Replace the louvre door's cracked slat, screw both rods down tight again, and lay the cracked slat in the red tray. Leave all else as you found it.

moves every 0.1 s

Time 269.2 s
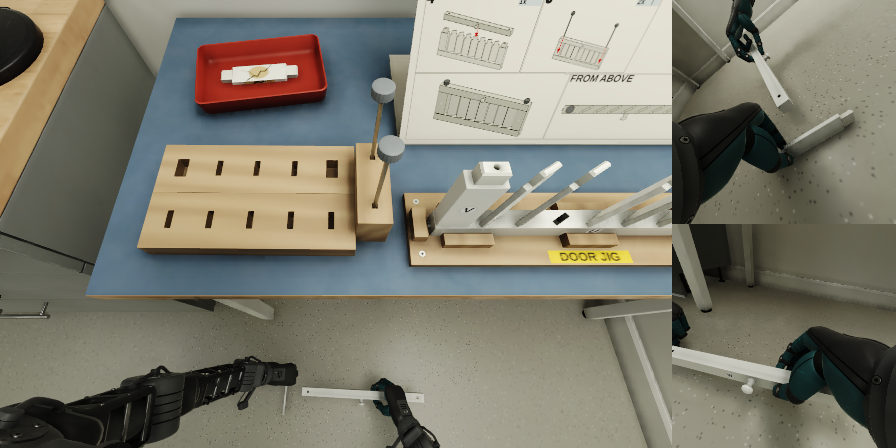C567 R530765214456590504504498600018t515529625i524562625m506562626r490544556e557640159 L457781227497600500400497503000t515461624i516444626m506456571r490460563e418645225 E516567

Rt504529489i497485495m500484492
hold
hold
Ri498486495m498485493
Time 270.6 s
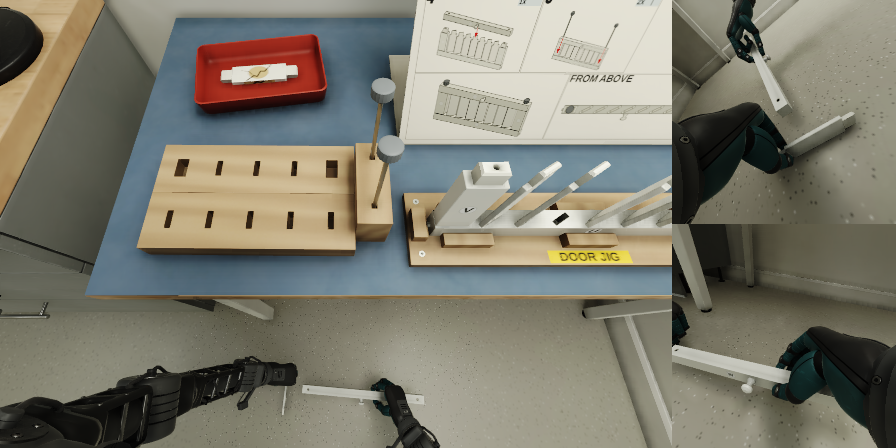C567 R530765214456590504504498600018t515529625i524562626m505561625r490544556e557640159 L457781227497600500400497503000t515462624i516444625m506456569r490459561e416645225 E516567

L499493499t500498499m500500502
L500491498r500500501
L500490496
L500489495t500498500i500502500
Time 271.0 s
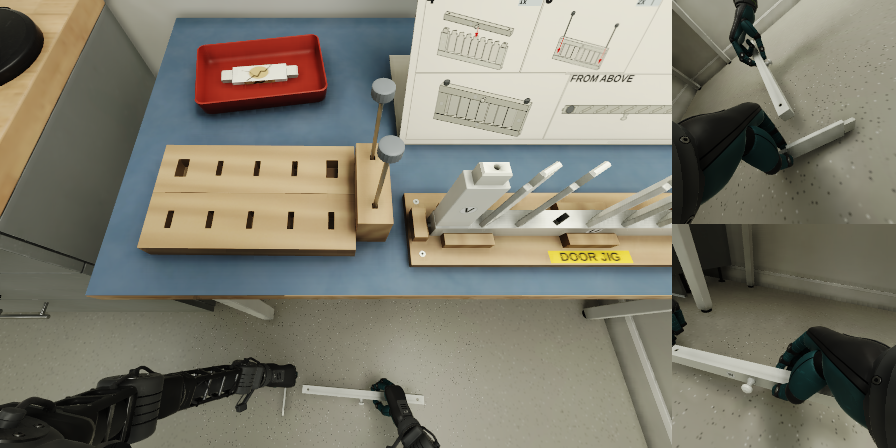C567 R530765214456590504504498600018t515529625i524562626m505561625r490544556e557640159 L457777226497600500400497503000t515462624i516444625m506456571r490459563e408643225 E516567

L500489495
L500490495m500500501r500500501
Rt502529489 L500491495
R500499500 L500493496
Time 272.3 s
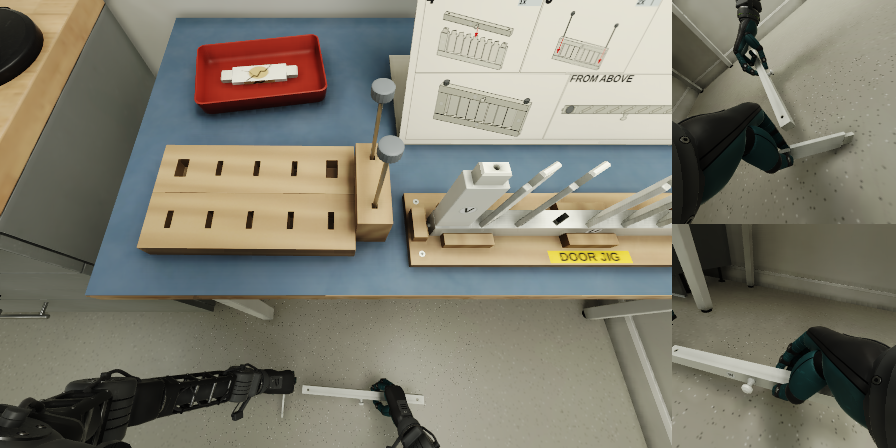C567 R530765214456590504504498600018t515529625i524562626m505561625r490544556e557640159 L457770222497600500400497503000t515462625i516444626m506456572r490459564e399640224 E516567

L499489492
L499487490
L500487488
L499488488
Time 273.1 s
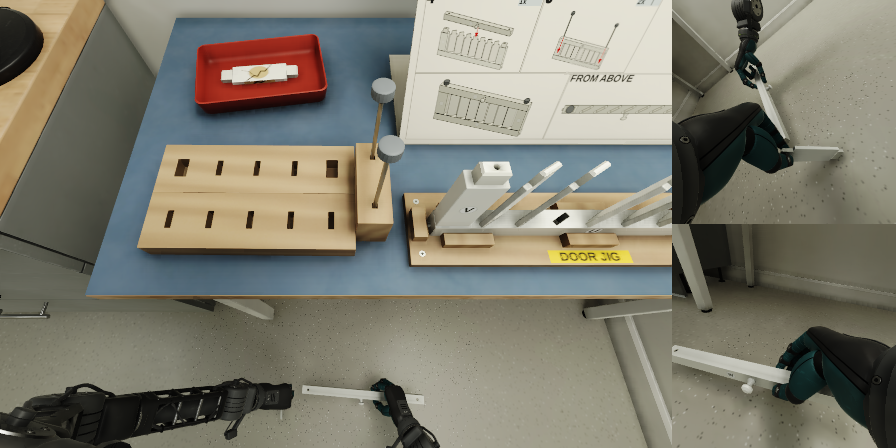C567 R530765214456590504504498600018t515529625i524562626m505561625r490544556e557640159 L457762214497600500400497503000t515462625i516444626m506456572r490459564e389635219 E516567

L500498497
hold
hold
Lt501495498i501506498m500500499r500500499
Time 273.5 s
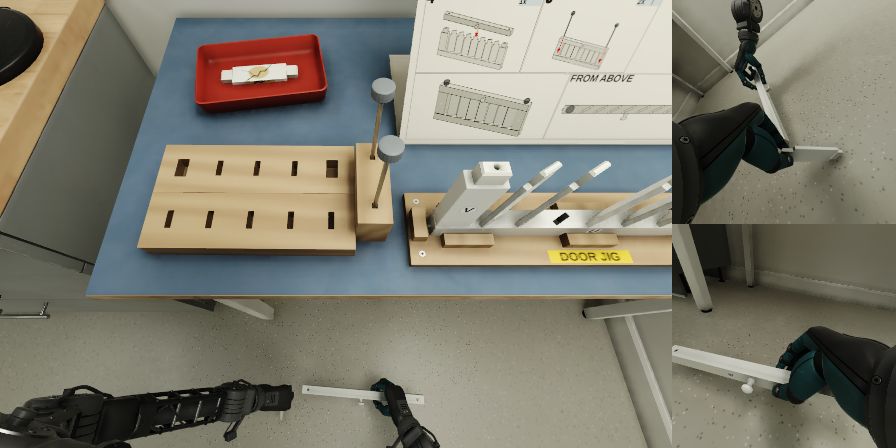C567 R530765214456590504504498600018t515529625i524562626m505561625r490544556e557640159 L457762213497600500400497503000t515462625i516444626m506456572r490459564e389635219 E516567

Lt501493498i502508497m500500497r500500497
Lt501492498
Lm500500497r500500497
Lm500500497r500499497
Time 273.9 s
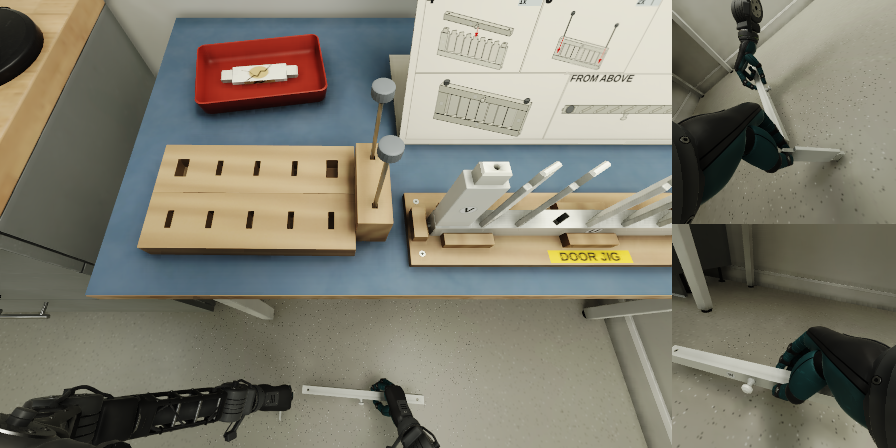C567 R530765214456590504504498600018t515529625i524562626m505561625r490544556e557640159 L457762213497600500400497503000t515461625i517445625m506456568r490459560e389635219 E516567

L500499500i500507498m500500497
L500492500m500500497r500499498
L500485499
L500480499501500500500
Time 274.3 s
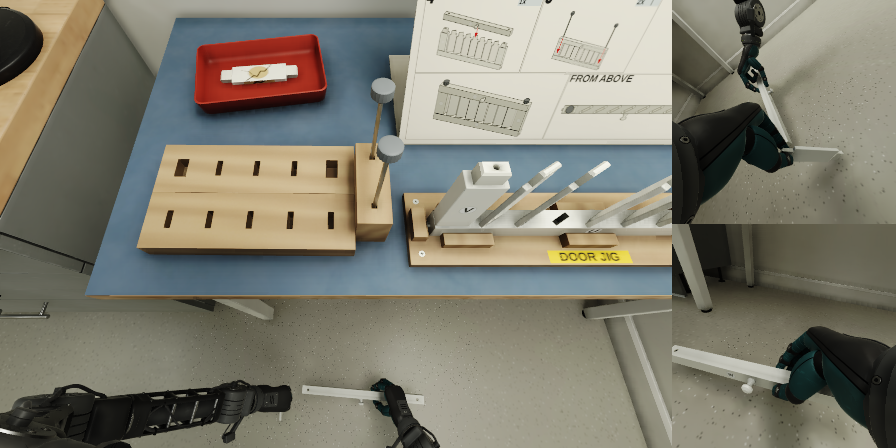C567 R530765214456590504504498600018t515529625i524562626m505561625r490544556e557640159 L457757213497600500400497503000t515461625i516444626m506456565r490458558e386633219 E516567

L500480499504500500500
L501481498507500500500
L502483496511500499500
L502482496514500499500
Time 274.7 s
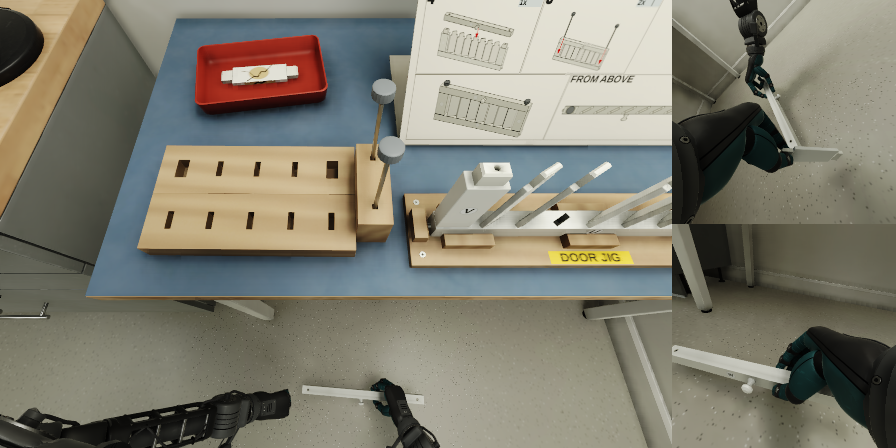C567 R530765214456590504504498600018t515529625i524562626m505561625r490544556e557640159 L457749213498599513400498502000t515461625i516444626m506456565r490458558e381629209 E516567

Rt501529489m500486494 L501480496516500499500
L500479498518500500500
L499479498518500500500
L499480497518500500500
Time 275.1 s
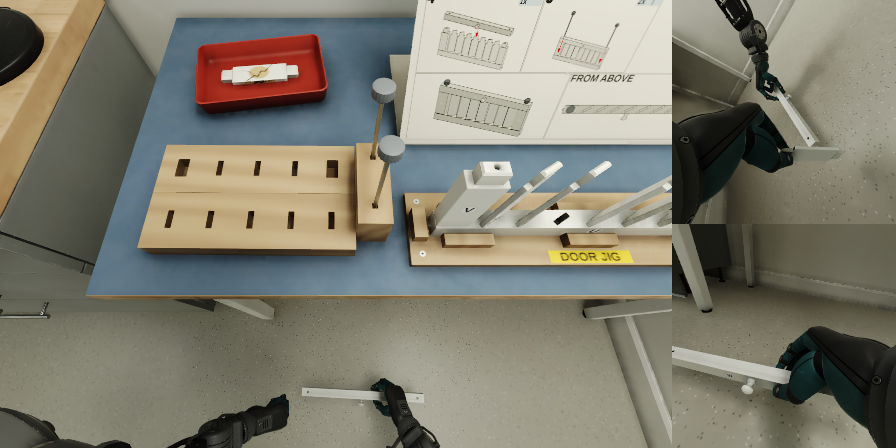C567 R530765214456590504504498600018t514529625i524562626m506562626r490544556e557640159 L457740213498593537400498502000t515461625i516444626m506456565r490458558e386620182 E516567

L499482497517500500500
L500484497514500500500
Rt502528490m500487494 L500487498511499500500
L500490500509499500500
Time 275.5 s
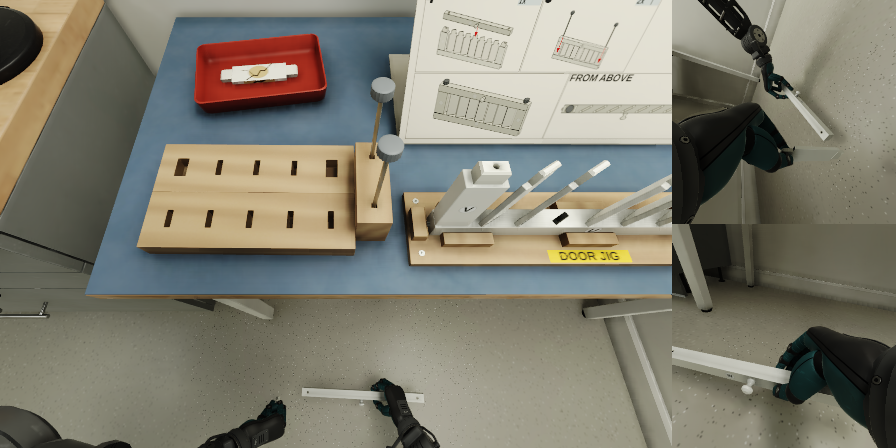C567 R530765214456590504504498600018t514529625i524562626m507562626r490544556e557640159 L457733213498585552400497501000t515461625i516444626m506456565r490458558e401611162 E516567

Rt502527490 L500493501506500500500
Rm499488495 L500497500503500500500
hold
hold
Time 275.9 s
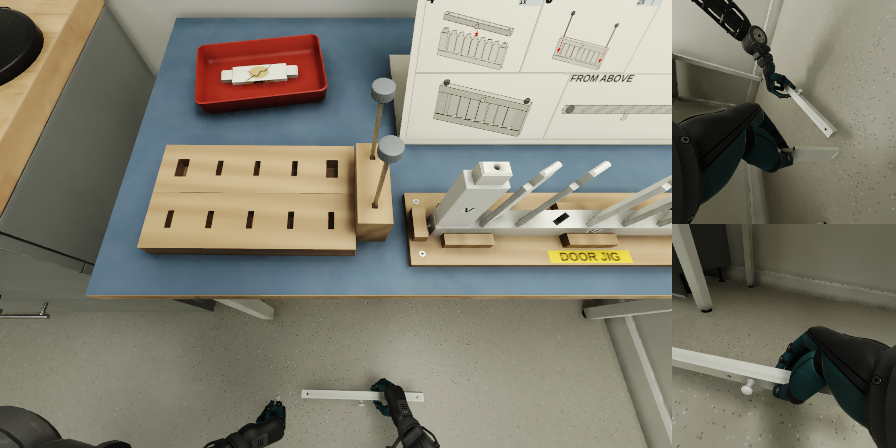C567 R530765214456590504504498600018t514528625i524561625m508562626r490544556e557640159 L456732213498582557400497501000t515461625i516444626m506456565r490458558e406610158 E516567

hold
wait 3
R500498500t503526491i497487496 L500498500
R500495500e500495499 L500495500e498496501
R500492499e500491500 L500492500e499492501
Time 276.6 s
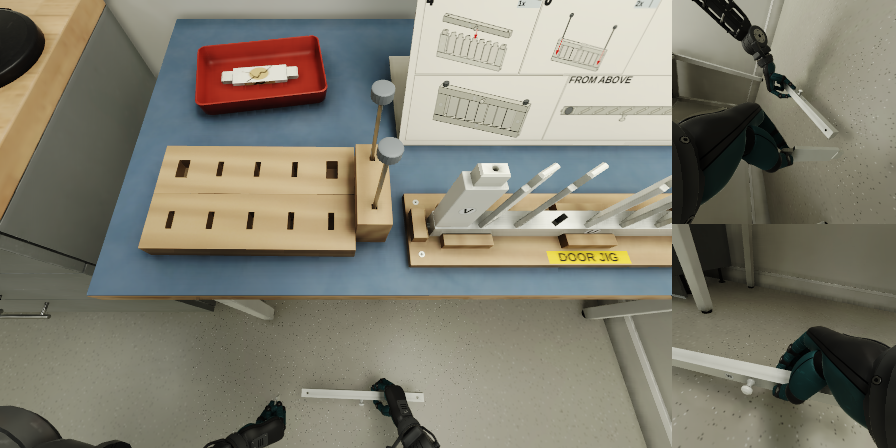C567 R530765214456590504504498600018t514529625i523562626m508562626r490544556e557641158 L457731213498582557400497501000t515461625i516444626m506456565r490458558e405610158 E516567

R500489500e500488501 L500489500e500489501
R500486500t503525491i499488495e500485501 L500486500e500486501
R501482500e500482501 L500482500e500482500
R500479500m498489495e500479500 L500480500e500480500
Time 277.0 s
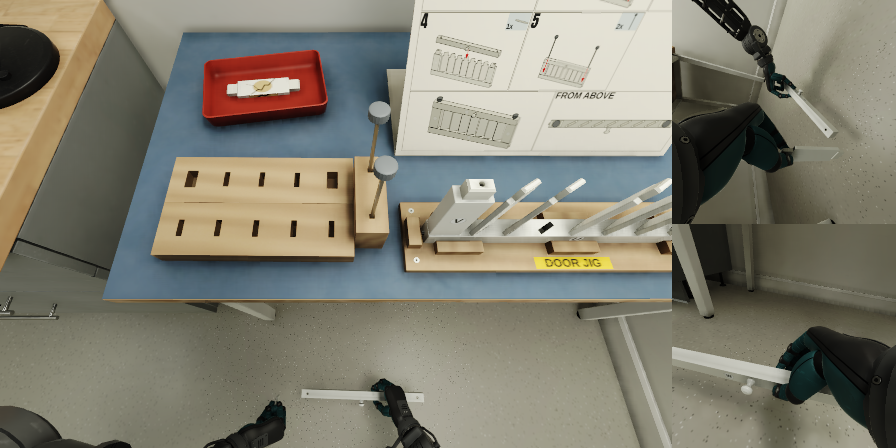C567 R530765214456590504504498600018t515528625i523561625m508562626r490544556e557641158 L457731213498582557400497501000t515461625i516444626m506456565r490458558e405611158 E516567

R500477500t503527490m498488494e501478497 L500477500e499478500
R500474500t504529489i498486495m499486494e503476493 L500474500e497476499
R500475500t504531488m499485493e503477495 L500476500e498477499
R500477500i497485494e502478498 L500478499e500478500
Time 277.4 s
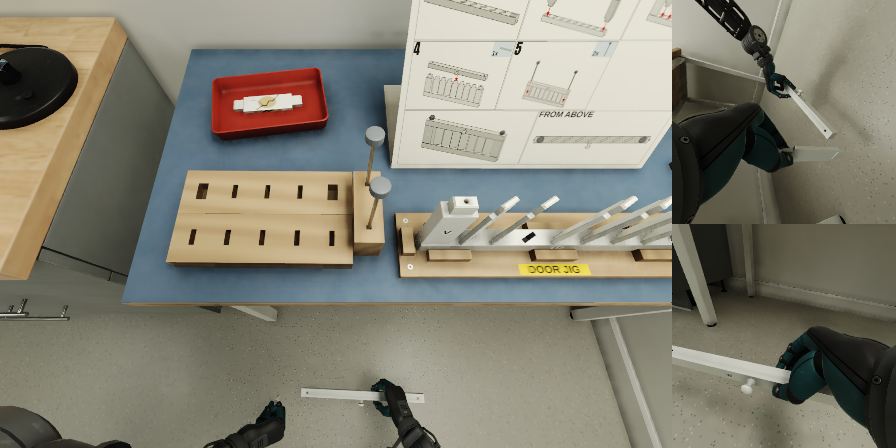C567 R530763214456590504504498600018t515529625i524562625m507562626r490544556e558640157 L457730213498582557400497501000t515461625i516444626m506456565r490458558e404610158 E516567

R501480500e500479501 L500479500e501479500
R501480500e500480501 L500480501e501480500
R500479501e500480500 L500480501e501480500
R500479500t504532487i499485495e501479499 L500479500e500479500
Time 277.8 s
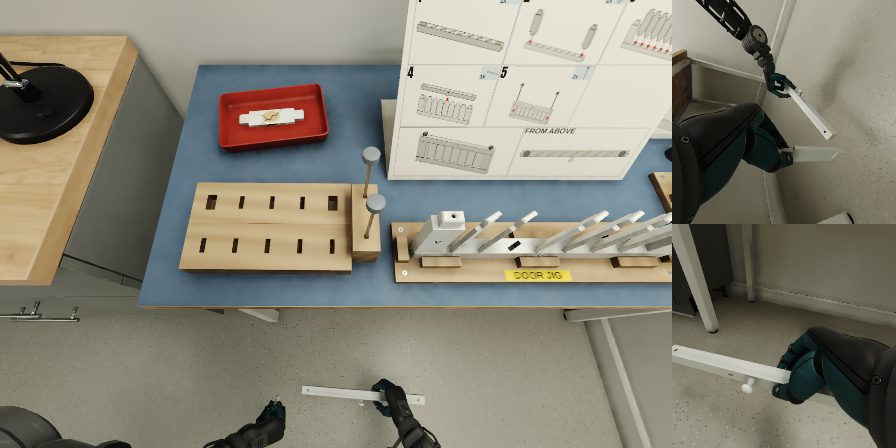C567 R530763214456590504504498600018t515529625i522562625m506562626r490544556e558640157 L457730213498582557400497501000t515461625i516444626m506456565r490458558e405610158 E516567

R500480500e500480500 L500480499e500480500
R500479500e501480499 L500480500e499480500
R500479500e501480499 L500480500e500480500
R500480500e500480501 L500480500e500480500
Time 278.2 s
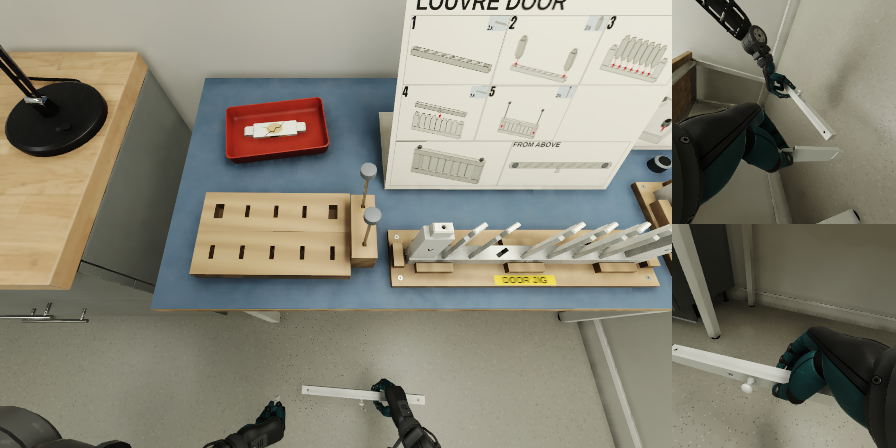C567 R530763214456590504504498600018t515529625i523562626m506562626r490544556e558640156 L457730213498582557400497501000t515461625i516444626m506456565r490458558e404609158 E516567

R500481500e499480502 L500481500e501480500
R500479500t503531488e500479500 L500479500e500479500
R500479500e501479499 L500479500e500479500
R500479500e501479500 L500480500e500480500
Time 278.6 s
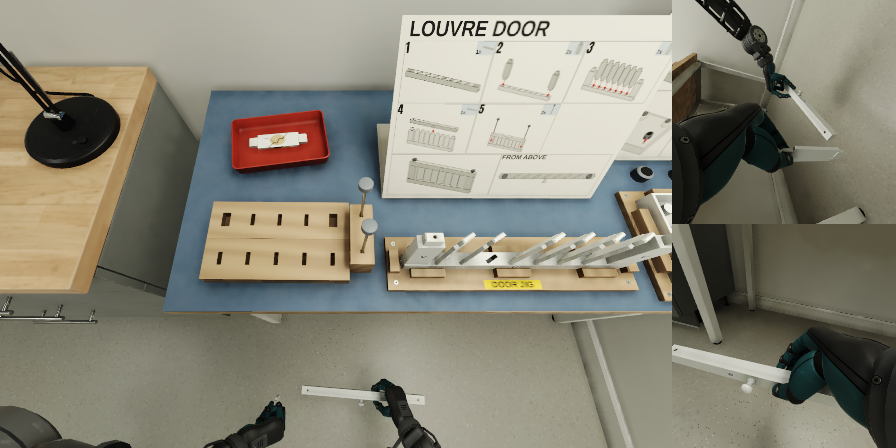C567 R530763214456590504504498600018t515529625i523562626m506562626r490544556e558640156 L457730213498582557400497501000t515461625i516444626m506456565r490458558e404609158 E516567

R500480500t502530488e500480501 L500480500e501480500
R500480500e500480501 L500480500e500480500
R500480500e500480500 L500480500e500480500
R500480500e500480500 L500480500e500480500
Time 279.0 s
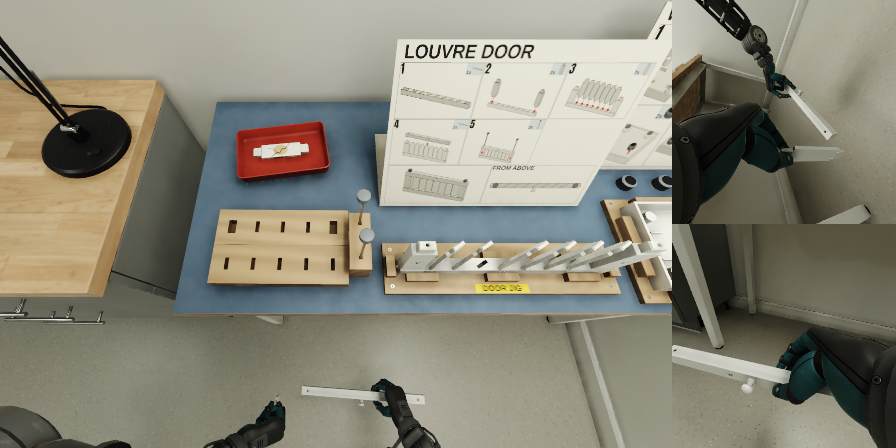C567 R530763214456590504504498600018t515529625i523562626m506562626r490544556e558640157 L457730213498582557400497501000t515461625i516444626m506456565r490458558e404610158 E516567

R500480500t502529489i498486495m499486494e500480500 L500480500e500480500
R500480500e500480500 L500480500e500480500
R500480500e500480500 L500481500e501480500
R500479500e501479499 L500479500e500479500
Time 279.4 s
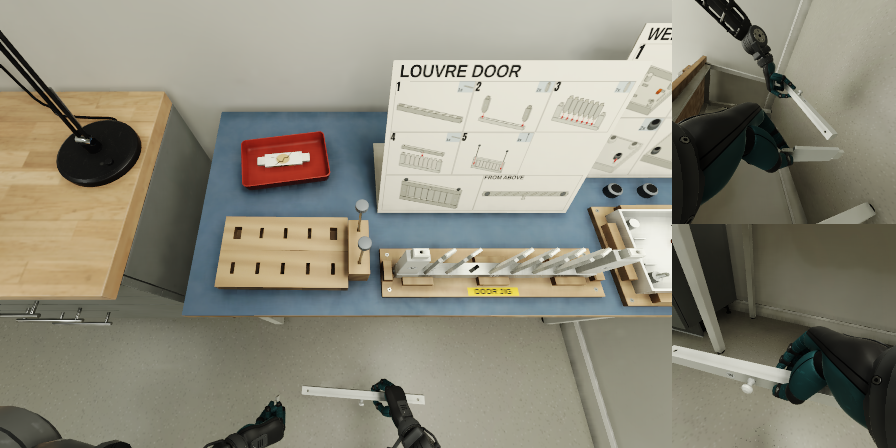C567 R530764214456590504504498600018t515529625i523562626m506562626r490544556e558640157 L457730213498582557400497501000t515461625i516444626m506456565r490458558e405610158 E516567

R500479500e501479500 L500479500e500480500
R500479500e501479499 L500479500e500479500
R500480500e500480500 L500480501e500480500
R501479500e501480499 L500480500e500480500
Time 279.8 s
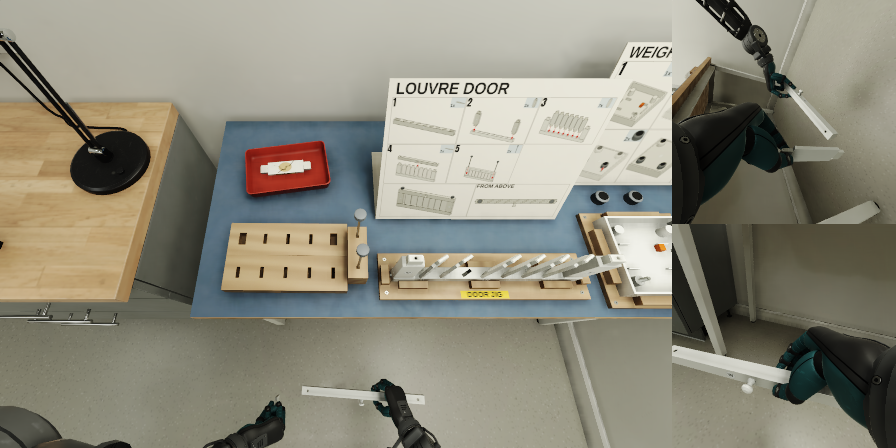C567 R530763214456590504504498600018t515529625i523562626m506562626r490544556e558640156 L457730213498582557400497501000t515461625i516444626m506456565r490458558e404609158 E516567

R500480500e500480501 L500481500e500481501
R500479500e500479500 L500479500e500479500
R500479500e500479500 L500479500e500479500
R500479500e501479500 L500479500e500479500
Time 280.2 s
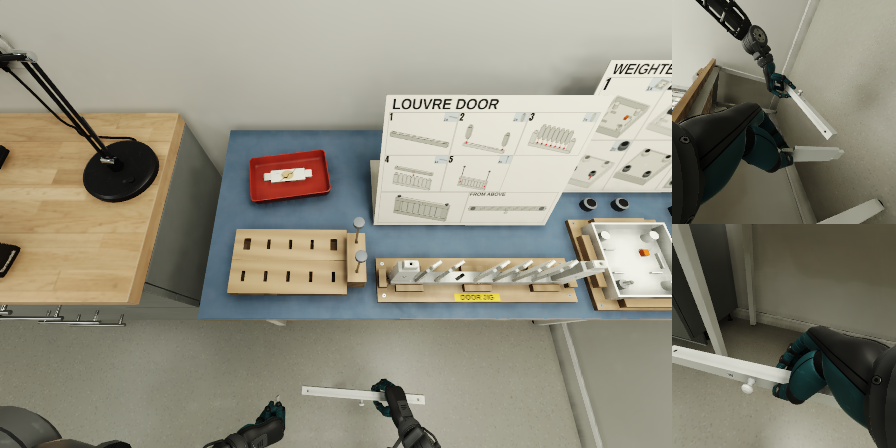C567 R530763214456590504504498600018t515529625i523562626m506562626r490544556e558640156 L457730213498582557400497501000t515461625i516444626m506456565r490458558e404610158 E516567

R500479500e501479500 L500479500e500479500
R500479501e500479500 L500480500e501480500
R500480500e500479500 L500480500e501480500
R500480500e500480501 L500480500e500480500
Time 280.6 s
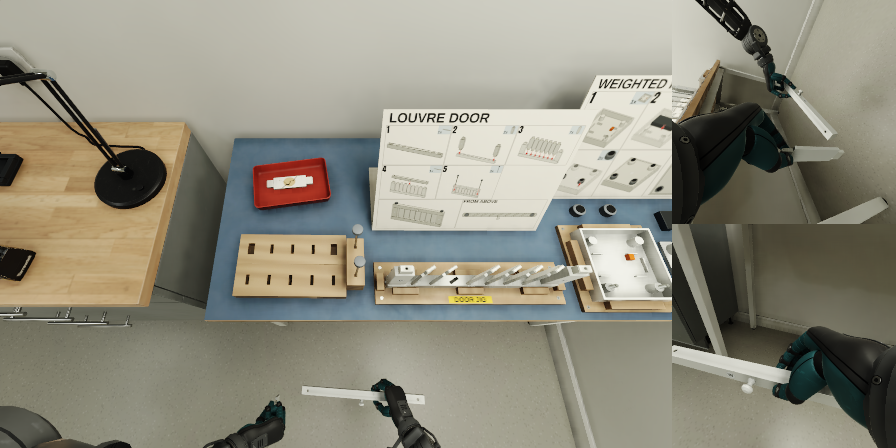C567 R530763214456590504504498600018t515529625i523562626m506562626r490544556e558640157 L457730213498582557400497501000t515461625i516444626m506456565r490458558e405610158 E516567

R500479500e500479500 L500480500e500479500
R500480500e500480501 L500481500e501480500
R500483500e499481504 L500483500e502482501
R500486500e497483507 L500486500e503484502
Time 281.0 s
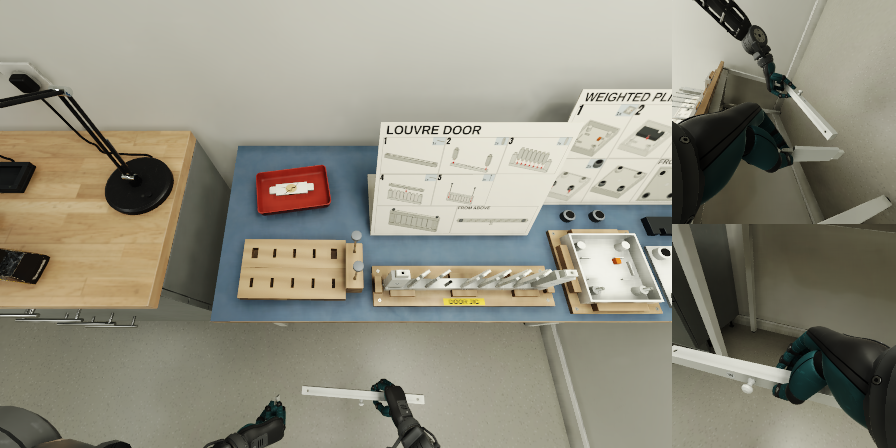C567 R530764214456590504504498600018t515529625i523562626m506562626r490544556e558641157 L457731213498582557400497501000t515461625i516444626m506456565r490458558e405610158 E516567

R500489501e498487505 L500489500e502488501
R500492500e499492501 L500492501e500492500
Re500496499 L500495500
R500498499
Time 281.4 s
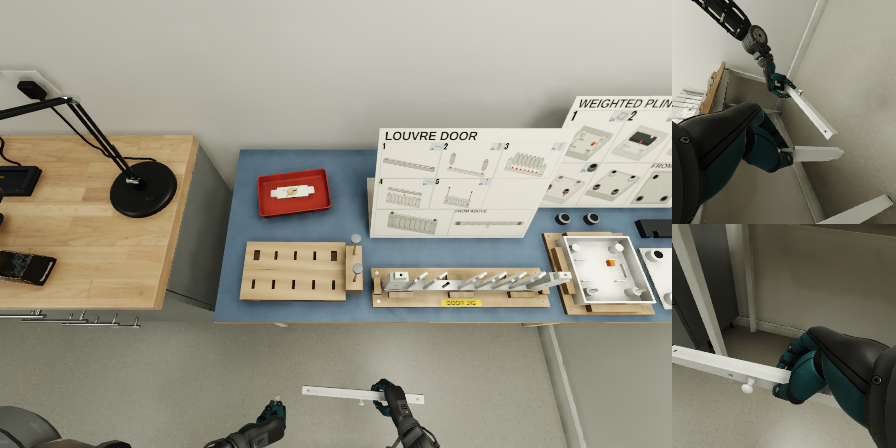C567 R530765214456590504504498600018t515529625i523562626m506562626r490544556e557640159 L457732213498582557400497501000t515461625i516444626m506456565r490458558e406610159 E516567

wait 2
L500500500
hold
R500498500 L500498500
R500494500e501494499 L500494500e500494500
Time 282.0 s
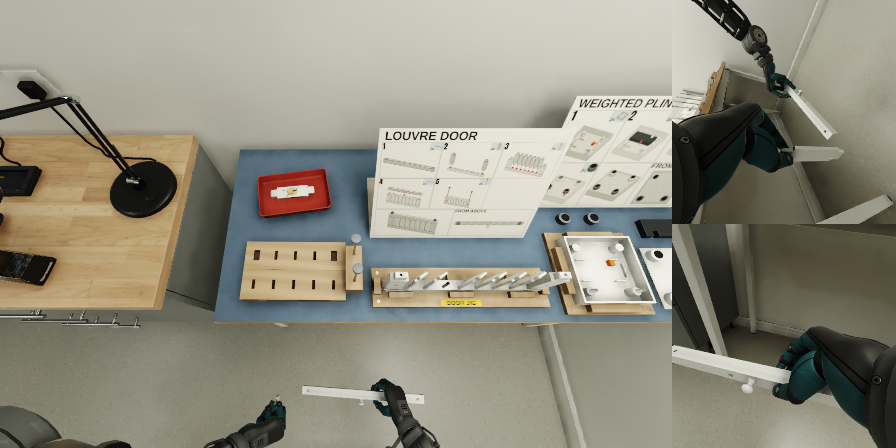C567 R530765214456590504504498600018t515529625i523562626m506562626r490544556e557640158 L457731213498582557400497501000t515461625i516444626m506456565r490458558e405610158 E516567

R500488500e500488500 L500488500e500488500
R500482500e500482500 L500483500e500483501
R500477500e501478497 L500478500e499479500
R500473500e504475493 L500473500e497475499
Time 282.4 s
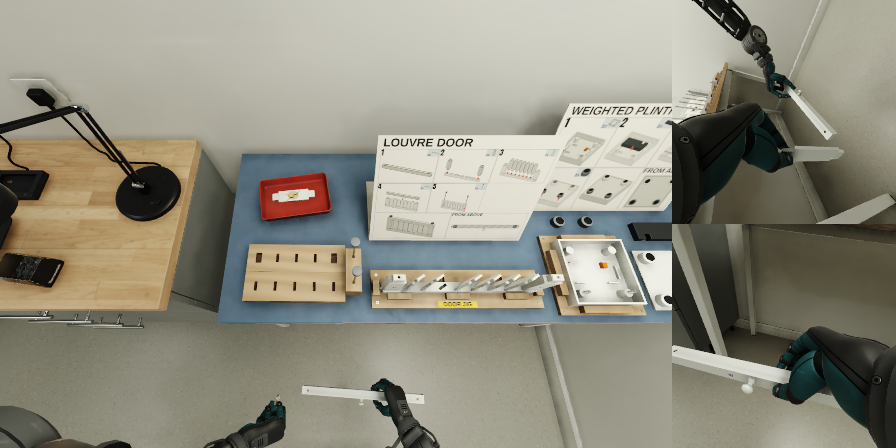C567 R530764214456590504504498600018t515529625i523562626m506562626r490544556e557640158 L457731213498582557400497501000t515461625i516444626m506456565r490458558e405609158 E516567

R500476500e503477496 L500475500e498476499
R501479500t501528490m500486494e501479499 L500479500e500479500
R500479501e500480500 L500480501e501480500
R500479500e501479499 L500479500e500479500
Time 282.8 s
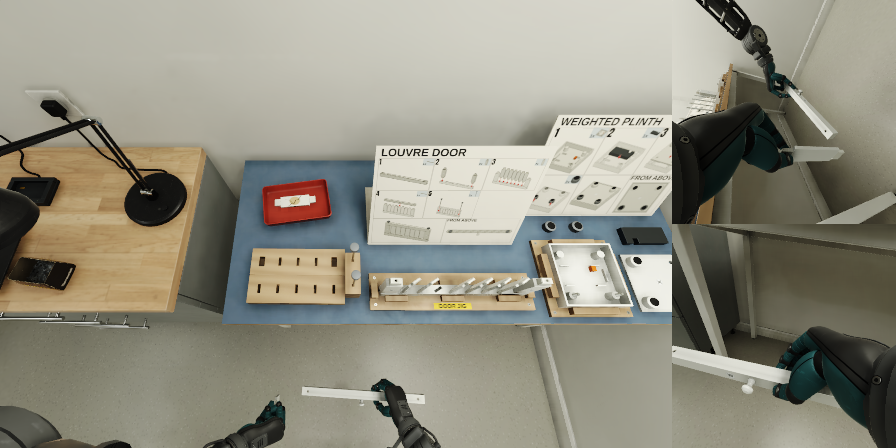C567 R530763214456590504504498600018t514529625i523562625m506562626r490544556e558639157 L457730213498582557400497501000t515461625i516444626m506456565r490458558e404609158 E516567

R500480499e500480500 L500480499e500480500
R500480500e500480500 L500480500e500480500
R500479501e501479499 L500479500e500480500
R500480501e500480500 L500481500e501480500
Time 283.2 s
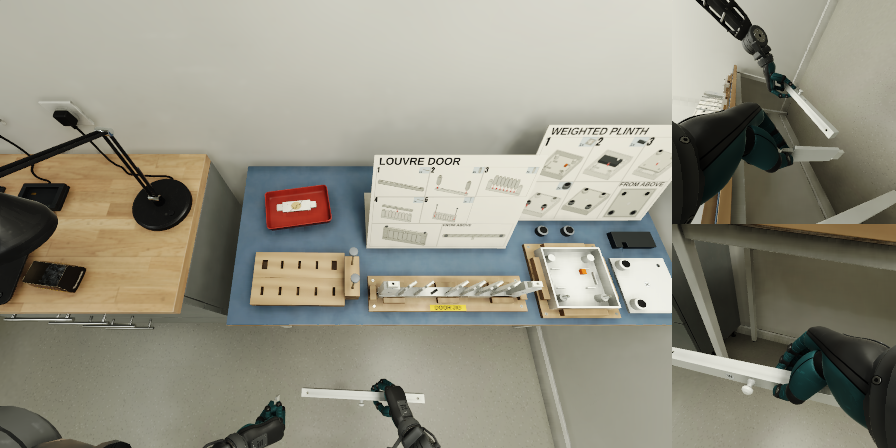C567 R530763214456590504504498600018t514528625i523561625m506562626r490544556e558639156 L457730213498582557400497501000t515461625i516444626m506456565r490458558e404608158 E516567

R500481499e500480501 L500481500e501481500
R500481500t503527490i498488495m499487494e500480501 L500481501e501481501
R501480500e500480500 L500480500e500480500
R500480500e500480500 L500480500e500480500
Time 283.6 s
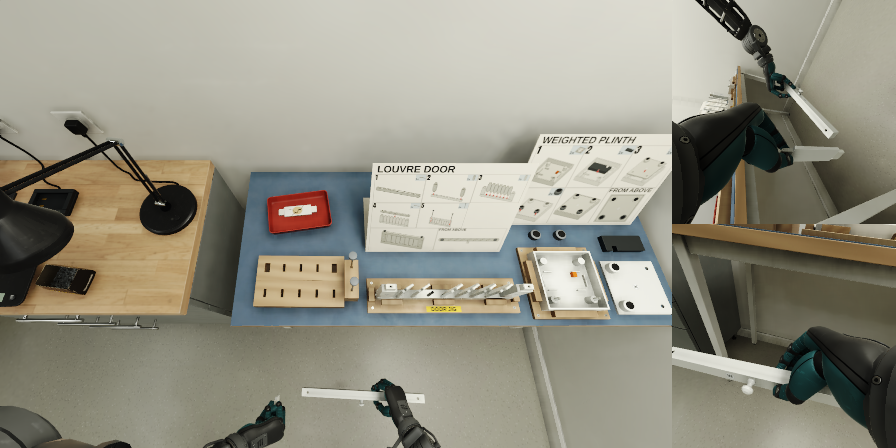C567 R530764214456590504504498600018t514529625i523562625m506562626r490544556e558639157 L457730213498582557400497501000t515461625i516444626m506456565r490458558e405609158 E516567

R500479500t503530488i499486495m500486493e501479500 L500480499e500480500
R500480500t503532487i499485495m500485493e500480501 L500481500e501480501
R500484500t504533486m499484492e498482505 L500484500e502483502
R500490500e497487507 L500489500t500494498i501508497m500499499e503488502
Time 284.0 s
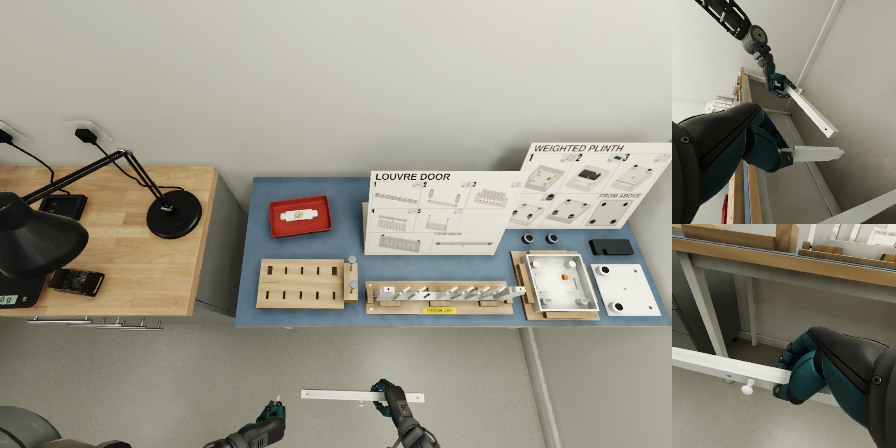C567 R530764214456590504504498600018t514529625i524561625m507562626r490544556e557640158 L457731213498582557400497501000t515461625i516444626m506456565r490458558e405609158 E516567

R500495501t503532487m499485493e498494504
Rt503531488e500499500
hold
Rt503529489i497486495m498486494
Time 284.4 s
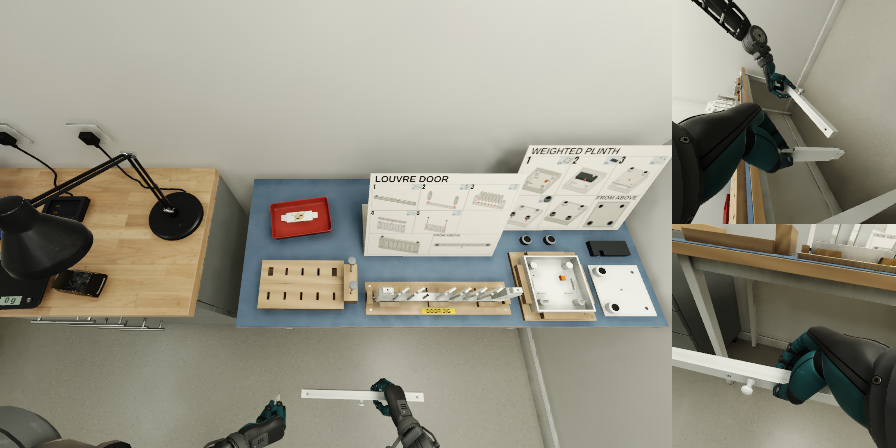C567 R530765214456590504504498600018t514529625i524561625m508562626r490544556e557640159 L457732213498582557400497501000t515462625i516445625m506455564r490458558e406610158 E516567

hold
R501498500t503527490i497488496m499487494 L501498501
R507493502500500498500 L504492503500502500500
R514486503500500496500 L509483505500504500500t501492498
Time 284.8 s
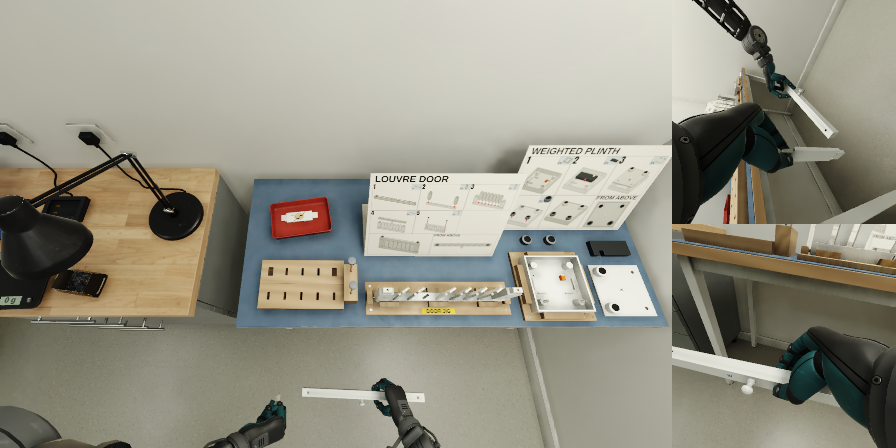C567 R531764214457590504504498600018t514529625i523562625m507562626r490544556e558640157 L457730213499582557400497502000t515462625i516445625m506455564r490458558e404609159 E516567

R521479505500500494500 L514474507500507500500
R526473506499500493500 L518467509500508500500
R530467508499499492500 L522460513500510500500
R534463509500499491500 L526455515501511499500
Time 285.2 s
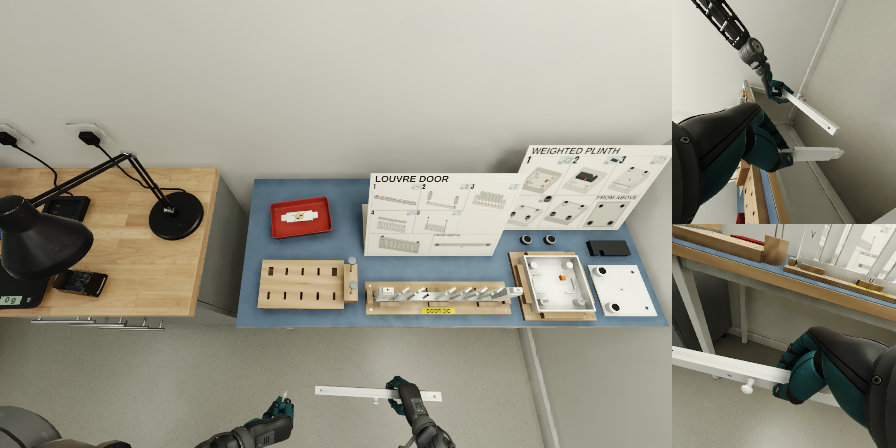C567 R542753216466594502503499600018t515529625i523562625m508562626r490544556e569632147 L465717217505582557401497514000t515462625i516445625m506455564r490458558e387607168 E516567

R536460511500500490500 L526452515501511499500
R536460510500500490500 L526453514500512499500
R536460510500499490500 L527455516500513500500
R536460511500499490500 L530459519500513500500
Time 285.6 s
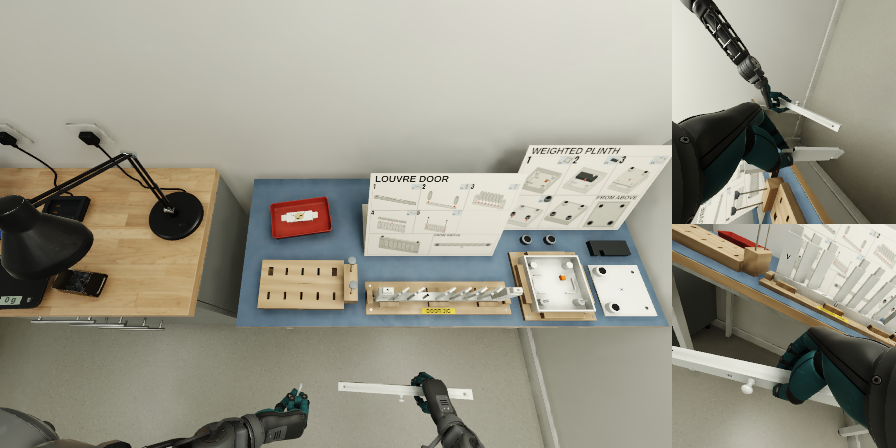C567 R558736221481598502502499600018t515529625i523562625m508562626r490544556e586621141 L477696224516582556405497531000t515462625i516445625m506455564r490458558e369612197 E516567

R537460511499500491500 L535465522499513499500
R537461511499500492500 L538471526499514498500
R537461514500500492500 L541478530500515497500
R537462514500500493500 L543485532500514497500
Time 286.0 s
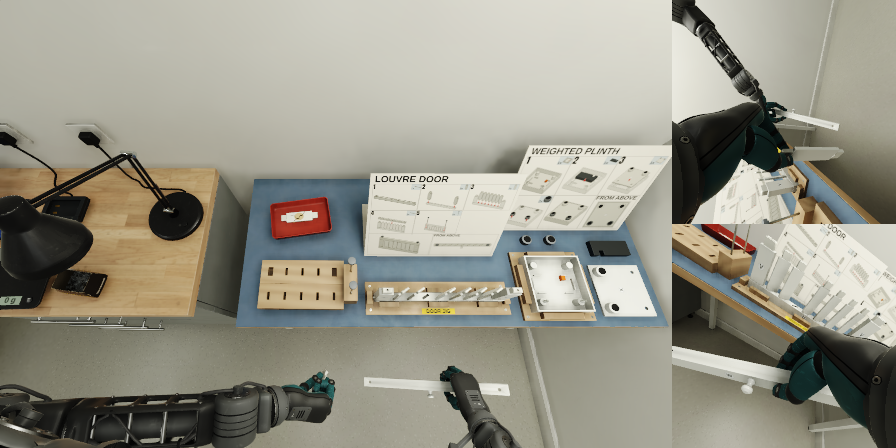C567 R574719226494600501502500600018t515529625i523562625m508562626r490544556e602608143 L493683234528581551413499550000t515462625i516445625m506455564r490458558e372622223 E516567

R538463514500500494500e536465515 L545493534499514497500
R539463516500499494500 L546499536499514497500
R538463518500499495500 L545501536499513496500
R536465517500500497500 L542502534499512496500e539504549
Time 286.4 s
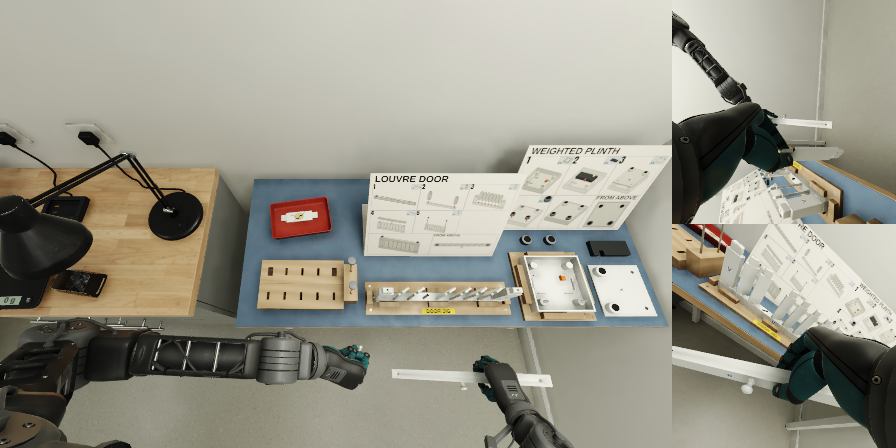C567 R590703232503600500501500600018t515529625i523562626m508562626r490544556e617591150 L513682248541580543425503566000t515462625i516445625m506455564r490458558e387629248 E516567

R529473514500500498500 L532502526499508498500
R521481510500500498500t504527490m498486494 L521501516499505499500
R516484508 L514502510500504499500
R516485508499501499500e499493495 L514501511500503499500
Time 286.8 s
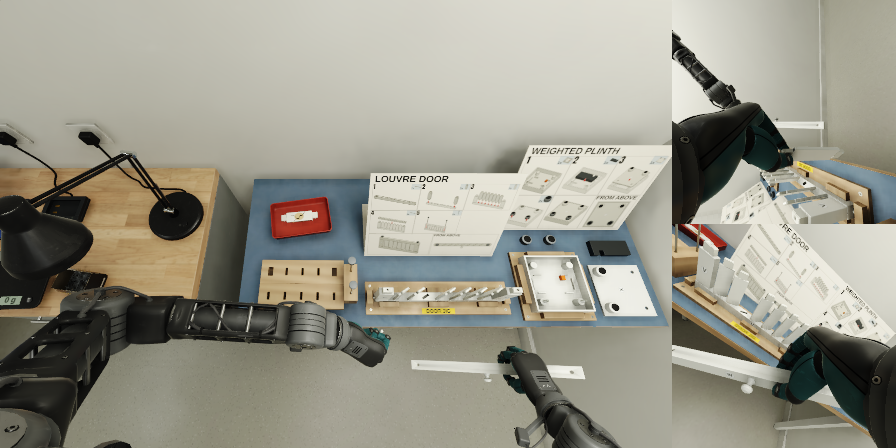C567 R601694237506600500501500600018t516529625i523562626m507562626r490544556e623580156 L524683256547579539432505573000t515462625i516445625m506455564r490458558e398629260 E516567

R520482510500500498500e486507476 L516501511499503499500
R523478510500500498500t502528489e481512470 L515502511499503499500
R526475512500500498500e484510477 L515502512500503499500
R531472515500500498500e490505486 L518503514500503500500
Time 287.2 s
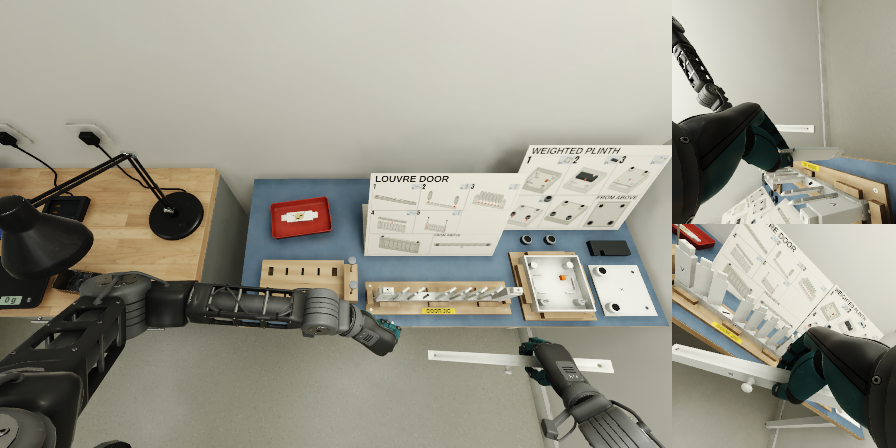C567 R610685242508600500501500600018t516529625i523562626m507562626r490544556e617583146 L530683261550579536436506576000t515462625i516445625m506455564r490458558e405628266 E516567

R535468516500500498500e495501493 L521503515500503500500
R537466517500500497500e498501498 L522504515500503500500
R535467517500500497500e499503500 L522505515500503500500
R530471516500500498500e498509501 L522505516500503500500
